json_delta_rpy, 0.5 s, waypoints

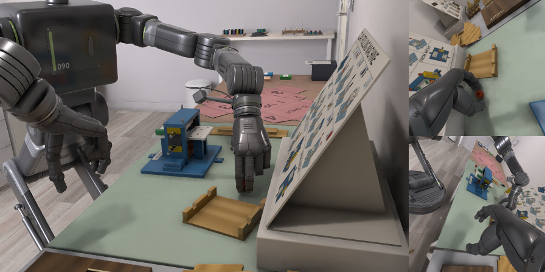R 584 -259 123, 0 0 -100, -25 97 0, 65, tips 15 7 124, 24 87 125, 6 86 125, -10 40 66, -21 39 59. L 684 51 22, 0 0 -100, -71 71 0, 34, tips 15 -22 124, 24 -71 125, 6 -72 125, -10 -40 66, -21 -39 59. Base. Camera 1171 -513 402, -69 64 -34, 70 72 -5

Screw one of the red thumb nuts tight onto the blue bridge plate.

{"right": {"position": {"x": 0.0, "y": -0.1, "z": 0.1}, "thumb": {"thumb_x": 0.0, "thumb_y": 0.3, "thumb_z": 0.0}, "index": {"index_x": 0.0, "index_y": 0.9, "index_z": 0.0}, "middle": {"middle_x": 0.9, "middle_y": -0.1, "middle_z": 0.0}, "ring": {"ring_x": 0.0, "ring_y": 0.0, "ring_z": 0.2}, "little": {"little_x": 0.5, "little_y": -0.1, "little_z": -0.9}}, "left": {"position": {"x": 0.0, "y": 0.0, "z": -4.9}, "rotation": {"roll": 0.0, "pitch": -0.1, "yaw": 0.0}, "grip": 0.27, "thumb": {"thumb_x": 0.0, "thumb_y": -4.0, "thumb_z": 0.0}, "index": {"index_x": 0.0, "index_y": 4.0, "index_z": 0.0}, "middle": {"middle_x": 0.0, "middle_y": 5.0, "middle_z": 0.0}, "ring": {"ring_x": 0.0, "ring_y": 0.0, "ring_z": -0.4}, "little": {"little_x": 0.2, "little_y": -0.1, "little_z": 0.1}}, "base": {"forward": 0.1, "left": -0.1, "turn_left": 0.0}}
